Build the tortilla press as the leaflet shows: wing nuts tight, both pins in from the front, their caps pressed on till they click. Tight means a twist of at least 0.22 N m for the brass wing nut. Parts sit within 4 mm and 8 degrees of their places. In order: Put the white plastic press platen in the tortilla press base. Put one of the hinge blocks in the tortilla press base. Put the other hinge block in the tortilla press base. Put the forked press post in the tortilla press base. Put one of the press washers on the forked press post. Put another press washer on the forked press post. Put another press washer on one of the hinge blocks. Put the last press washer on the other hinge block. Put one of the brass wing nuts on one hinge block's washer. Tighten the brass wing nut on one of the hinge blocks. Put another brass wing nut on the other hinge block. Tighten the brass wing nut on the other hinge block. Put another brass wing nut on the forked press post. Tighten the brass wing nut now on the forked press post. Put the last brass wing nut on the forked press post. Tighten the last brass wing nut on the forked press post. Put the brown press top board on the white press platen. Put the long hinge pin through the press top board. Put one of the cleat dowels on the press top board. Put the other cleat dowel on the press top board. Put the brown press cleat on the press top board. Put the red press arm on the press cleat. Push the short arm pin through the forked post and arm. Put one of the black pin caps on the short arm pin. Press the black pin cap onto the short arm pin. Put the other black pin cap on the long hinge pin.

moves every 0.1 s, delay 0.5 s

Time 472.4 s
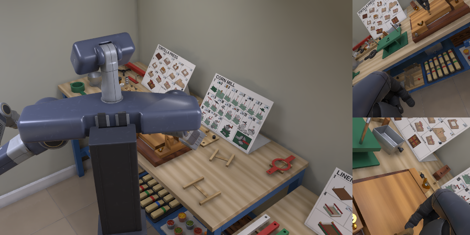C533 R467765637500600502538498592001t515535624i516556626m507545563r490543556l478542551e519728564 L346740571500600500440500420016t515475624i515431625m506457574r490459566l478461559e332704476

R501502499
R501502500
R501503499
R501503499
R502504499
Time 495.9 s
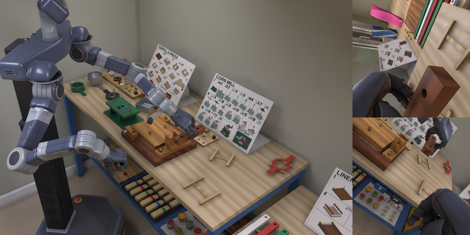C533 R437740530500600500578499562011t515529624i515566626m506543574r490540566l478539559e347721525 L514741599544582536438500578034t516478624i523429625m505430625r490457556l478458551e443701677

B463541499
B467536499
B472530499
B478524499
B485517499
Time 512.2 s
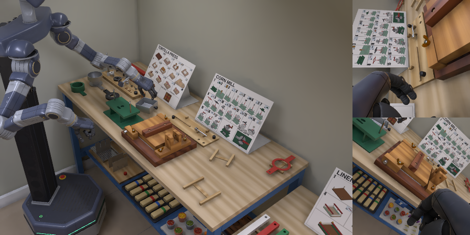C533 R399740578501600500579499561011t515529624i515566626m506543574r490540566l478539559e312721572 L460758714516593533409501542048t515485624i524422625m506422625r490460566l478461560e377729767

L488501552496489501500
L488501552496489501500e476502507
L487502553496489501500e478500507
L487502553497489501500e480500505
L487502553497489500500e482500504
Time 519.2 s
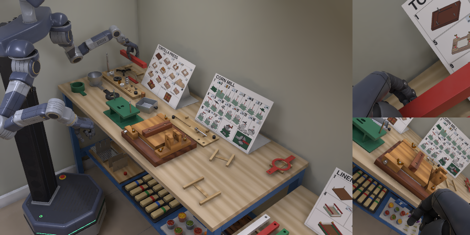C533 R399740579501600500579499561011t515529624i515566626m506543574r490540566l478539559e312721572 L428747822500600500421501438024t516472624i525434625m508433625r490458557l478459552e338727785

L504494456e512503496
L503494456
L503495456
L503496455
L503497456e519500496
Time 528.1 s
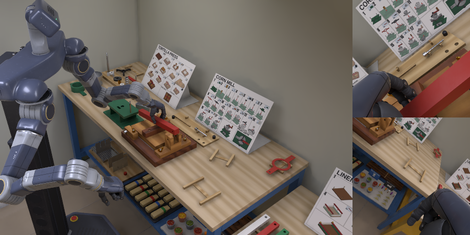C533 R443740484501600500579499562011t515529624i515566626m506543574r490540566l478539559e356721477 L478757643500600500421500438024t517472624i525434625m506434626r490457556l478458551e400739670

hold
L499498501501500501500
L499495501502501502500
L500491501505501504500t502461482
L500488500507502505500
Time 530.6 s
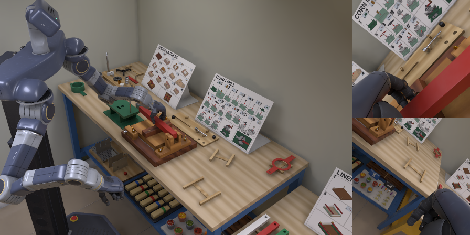C533 R443740484501600500579499562011t515529624i515566626m506543574r490540566l478539559e355721477 L477759643490598516418501443023t516472624i524434625m504434625r490457556l478458551e408736672

hold
hold
L499501500i496522492m499518492
L499503500
L499504500
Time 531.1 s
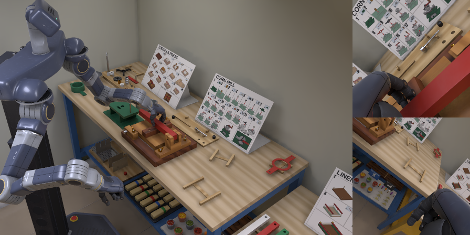C533 R443740484501600500579499562011t515529624i515566626m506543574r490540566l478539559e355721477 L477761643492599514418501443023t516472624i524434625m505434625r490457556l478458551e405737672

L499503501500501499500
L499501501
hold
hold
Lt500479494i499511497m499509497
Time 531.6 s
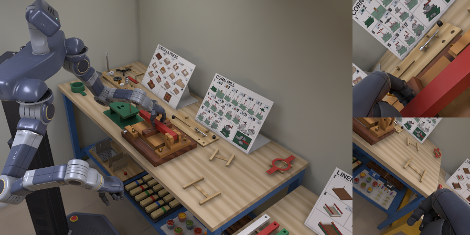C533 R443740484501600500579499562011t515529624i515566626m506543574r490540566l478539559e355721477 L477762643492599514418501443024t515472624i523434625m507434625r490457556l478458551e404737671

Lt501500500i500501500m500501500
Lt500501500i500498500m500499500
Lt500502500i500497500m500497500
L499500501t499503500i500496500m500496500
Lt499508500i500493500m500492500r500501502l500501501
Lt499509500i500493500m500492500r500500504l501502505
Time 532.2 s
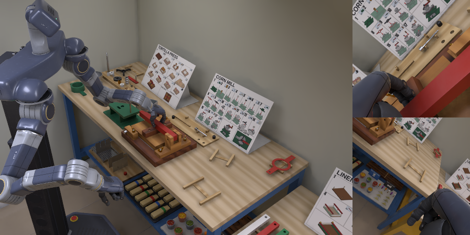C533 R443740484501600500579499562011t515529624i515566626m506543574r490540566l478539559e355721477 L477763643492599514418502443025t516473625i523433626m507434626r490457556l478458551e404737671

Lt500506500r500501505l500501503
Lt500502500i500498500m499498500r500503505l501502506
Lr500503504
L499493500r500502503
L499482500t500499500r500500502l500500502
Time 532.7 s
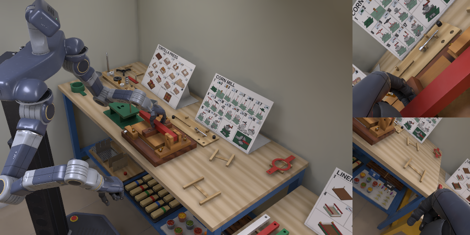C533 R443740484501600500579499562011t515529624i515566626m506543574r490540566l478539559e355721477 L477763643492599514418502443041t515481625i523425626m507425626r490458558l478459552e404737671

L499475501r500500502
L499475501e516491505
L499481501
Lr500499501
L499498501
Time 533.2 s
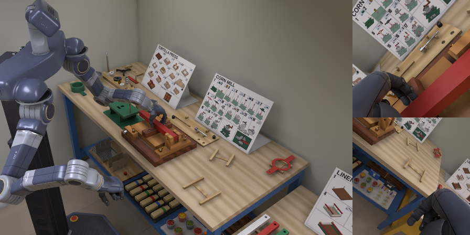C533 R443740484501600500579499562011t515529624i515566626m506543574r490540566l478539559e355721477 L477759643493599514418502443045t515483625i523423626m506423626r490460564l479461558e405737672

hold
hold
Lt500501500i500499500m500501499
Lt500507501i499491501m499510495
Lt500517501i496481501m499523480
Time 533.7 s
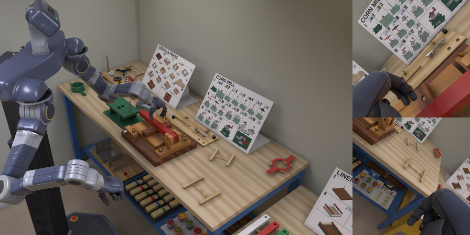C533 R443740484501600500579499562011t515529624i515566626m506543574r490540566l478539559e356721477 L477752643492599514418502443044t515483625i523423626m506423626r490460566l478461559e410734673

Lt500525499i493478499m499530462
Lt500523497i494480497m500522457
Li497488497
Li498495498m501501488
Lm501500495
hold
Lt500498501i499501501
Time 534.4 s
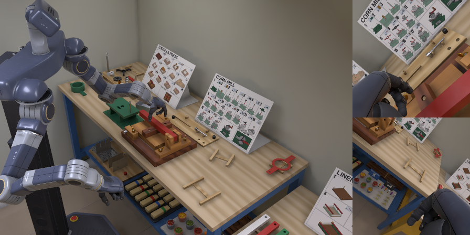C533 R443740484501600500579499562011t515529624i515566626m506543574r490540566l478539559e356721477 L477752643492599514418502443064t515506625i517400625m505455589r490460566l478461559e410734673

L505499503499500500500t500485502i499515502
L514500506t500483502i500518502
L524501510498499499500
L532501514497499498500t500491500i500511500
L537501516497499498500t500491500i500511500e516488505
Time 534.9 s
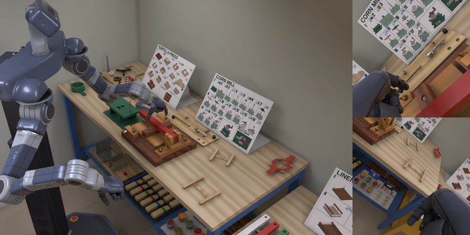C533 R443740484501600500579499562011t515529624i515566626m506543574r490540566l478539559e356721477 L477752643492599514418502443072t515512623i515395624m506456574r490460566l478461559e410734673

L537503516498499498500t500489500i500511500e517487505
L537506516498499498500t500491500i500511500
L537508515497499498500t500492500i500511500
L537511515497499497500t500492500i500506500
L536514515497499497500t500491499i500504499
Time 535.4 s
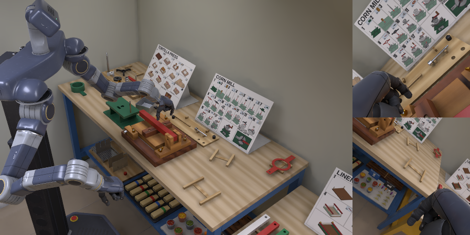C533 R443740484501600500579499562011t515529624i515566626m506543574r490540566l478539559e356721477 L491752649493599510418500442040t515492625i515418626m506456574r490460566l478461559e416730674

L534517514497498498500t500495499i500507499r500500499
L532520513498498498500t500497500i500501500r500501500e515490496
L530523513498499497500t500495499i500505499r500500499
L528525512498499497500t501487497i502510497m500500497r500500497l501500498
L522522510498499498500t500499500i500498500m500500501r500500501l501500500
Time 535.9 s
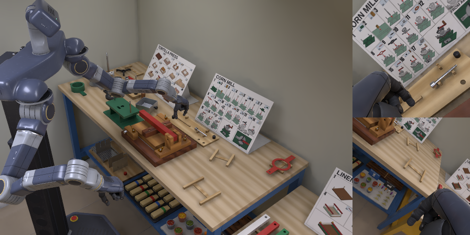C533 R443740484501600500579499562011t515529624i515566626m506543574r490540566l478539559e355721477 L512758656496600505420500440020t515479625i515431626m506456574r490459566l478461559e424725674

L515517507498500498500i499495501m500500501r500500501
L508510504499500498500
Ll500500501
L499500501
hold
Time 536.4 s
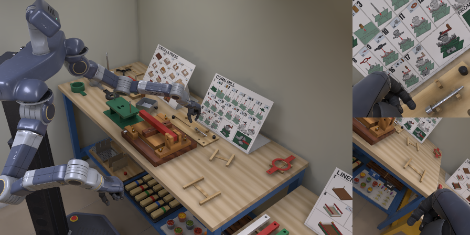C533 R443740484501600500579499562011t515529624i515566626m506543574r490540566l478539559e355721477 L529770662498600500421499438005t516468623i517440623m506456572r490460564l479461558e432720670

hold
L499508500
L499519500
L499524500
L499523501
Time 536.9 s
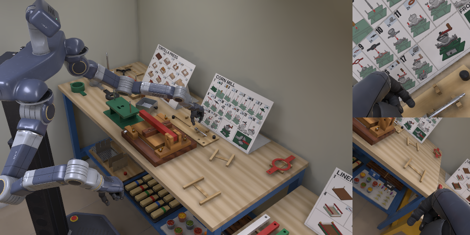C533 R443740484501600500579499562011t515529624i515566626m506543574r490540566l478539559e355721477 L531773663500600500421500438015t515474624i515433625m506456574r490460566l479461560e433720669

L499516500
hold
hold
L498499501
hold
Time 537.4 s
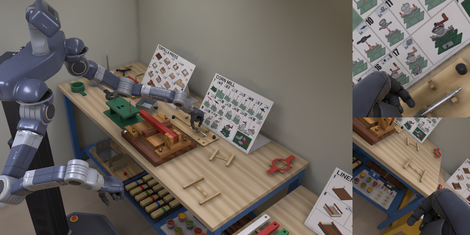C533 R443740484501600500579499562011t515529624i515566626m506543574r490540566l478539559e355721477 L531782663500600500421499438015t515474624i515433625m506456574r490460566l479461560e433722666

Le503496502
L500499500e505490506
Le507486509
Le507484510
Le508483510
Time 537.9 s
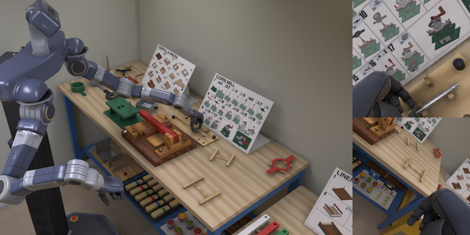C533 R443740484501600500579499562011t515529624i515566626m506543574r490540566l478539559e355721477 L531784663500600500421500438015t515474624i515433625m506456574r490460566l479461560e433722666

Le508483509
Le509483507
L499499500500500500500e509482506
Le509481504
Le509480503
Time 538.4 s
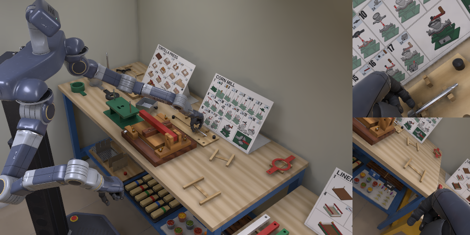C533 R443740484501600500579499562011t515529624i515566626m506543574r490540566l478539559e355721477 L531784663500600500421500438015t515474624i515433625m506456574r490460566l479461560e436715671

Le510481501
hold
hold
L498499500500500500500
hold
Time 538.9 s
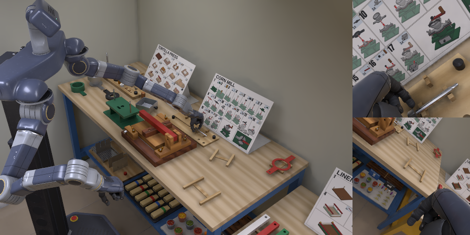C533 R443740484501600500579499562011t515529624i515566626m506543574r490540566l478539559e355721477 L531784663500600500421500438015t515474624i515433625m506456574r490460566l479461560e440705674

hold
Lt500497500i500502500
Lt500494500i500504500
hold
Lt500495500i500504500
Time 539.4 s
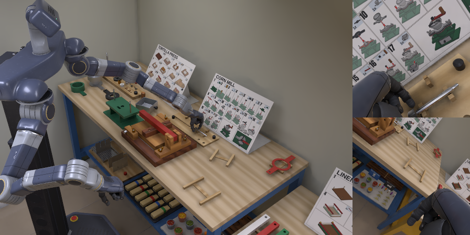C533 R443740484501600500579499562011t515529624i515566626m506543574r490540566l478539559e355721477 L531784663500600500421500438015t515474624i515433625m506456574r490460566l479461560e441703675

Lt500496500i500504500
Lt500495500i501504500
Lt500499500i500501500
Lt501493498i501506498m500500499r500500499l500500499
Lt501486495i502514495m500500497r500500497l500500497
Lt502480492i503519493
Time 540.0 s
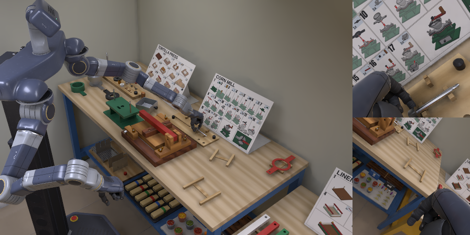C533 R443740484501600500579499562011t515529624i515566626m506543574r490540566l478539559e355721477 L531784663500600500421500438006t515468625i515437625m506456574r490460566l479461560e441703675

Lm500500497r500500497
L499489500t502480493i503518493m500500497r500500497l501499498e503493502
L498477500500499500500t502481493m500500497l501499498e501486508
L493467499498495502500m500500497r500500497l501499498e500483511
L485462498495490505500m500500497r500500497l500500498e499482512
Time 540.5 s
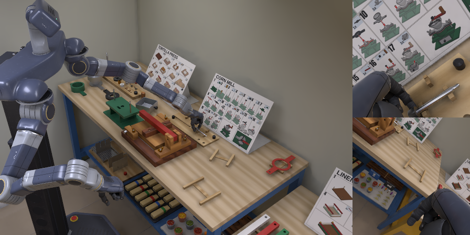C533 R443740484501600500579499562011t515529624i515566626m506543574r490540566l478539559e355721477 L531784663500600500421500438003t515466624i516440625m507456572r490460564l479461557e441703675

L481459496493487506500e498481512
L478459494492486507500m500500497r500499497l500500498
L476461492492485507500
L475462489492485507500m500500497l500499498
L473464487491485507500
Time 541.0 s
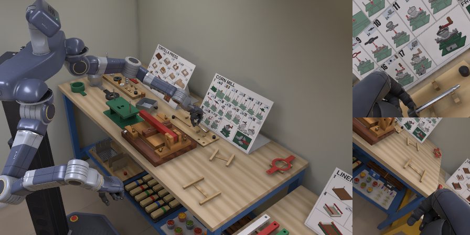C533 R443740484501600500579499562011t515529624i515566626m506543574r490540566l478539559e355721477 L528771663497600497427496432003t515465624i516439625m507456568r490460560l479460554e441696680

L471467485490485506500m500499498r499499499e498487507
L470469484490485505500
L469471481490485505500
L468474478490484505500r500498499l500499499
L468478476490484504500
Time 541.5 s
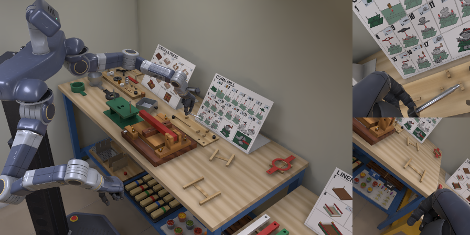C533 R443740484501600500579499562011t515529624i515566626m506543574r490540566l478539559e355721477 L515751657489597480449477417003t515465624i516439625m507456564r490459557l478459552e439688686

L467481474489485503500e494504505
L467484471489485503500e494495507
L467489470489485502500e494487508
L467493468489485502500e494492507
L467498467489485501500e494507504
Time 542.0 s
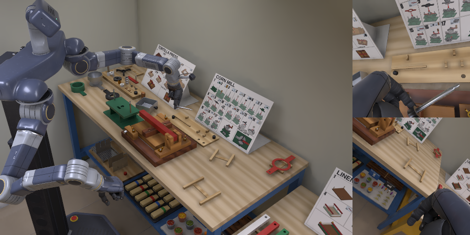C533 R443740484501600500579499562011t515529624i515566626m506543574r490540566l478539559e355721477 L499736646491591460477459412003t515465624i516439625m507455563r490457556l478458551e435686690

L469503465489485500500e494518502
L471509465489485500500e495522499
L474514465489485499500
L478521466489485498500
L482526468489485497500e490541490
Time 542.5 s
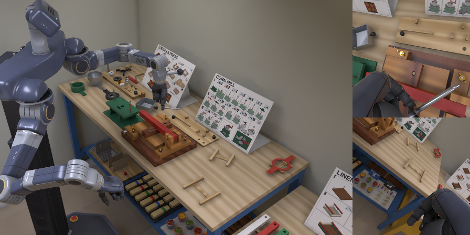C533 R443740484501600500579499562011t515529624i515566626m506543574r490540566l478539559e355721477 L483731630501583444500444417003t515465624i516439625m507455563r490457555l478458550e432683694

L487527473491487497500e484558481
L493526480493488498500e477567472
L496526484493489498500e470563468
L499531485493488496500e463555469
L502538485492487495500e455550466
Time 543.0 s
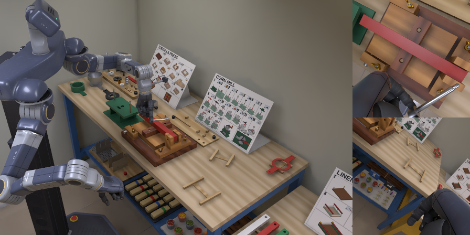C533 R443740484501600500579499562011t515529624i515566626m506543574r490540566l478539559e355721477 L470740609524568431521427435003t515465624i516439625m507455563r490457555l478458550e428701691

L504536488493487495500e454541466
L504529492495489496500e461529469
L503517496497494497500e477516481
L500507499499498499500
hold
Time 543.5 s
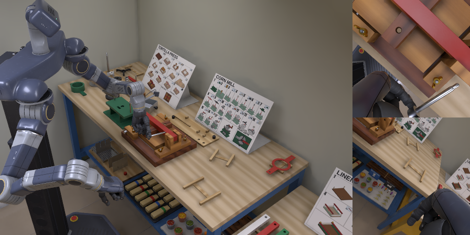C533 R443740484501600500579499562011t515529624i515566626m506543574r490540566l478539559e356721477 L470756599543556429529417453003t515465624i516439625m507455563r490457555l478458550e410733675

hold
L499499501
L501498501500499500500
L503498502500498499500e500501496
L504499503500498499500e498503494
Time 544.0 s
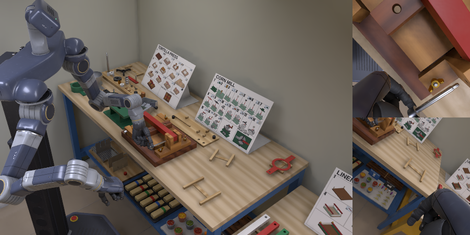C533 R443740484501600500579499562011t515529624i515566626m506543574r490540566l478539559e356721477 L471765596553550431530413460003t515465624i516439625m507455563r490457555l478458550e398742666

L503499502e498503493
L502499502e499503494
L501499503e498503494
L500500503e497503494
L501500502e498502494
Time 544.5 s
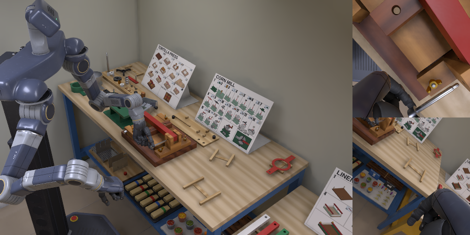C533 R443740484501600500579499562011t515529624i515566626m506543574r490540566l478539559e356721477 L473764597554550433531413461003t515465624i516439625m507455563r490457555l478458550e398742665

L501500502e499502494
L501499503e499502494
L502499503e499501495
L503499504e501500497
L503499504e502500499
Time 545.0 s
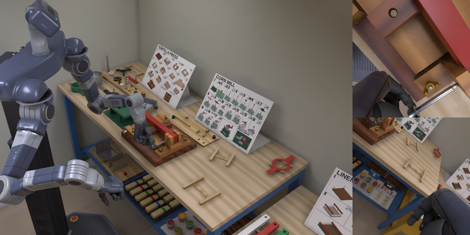C533 R443740484501600500579499562011t515529624i515566626m506543574r490540566l478539559e356721477 L474764598555550433531413461003t515465624i516439625m507455563r490457555l478458550e397744661

L503500505e502500499
L504500505e503499500
L504499504e503499501
L504499504
L503499504
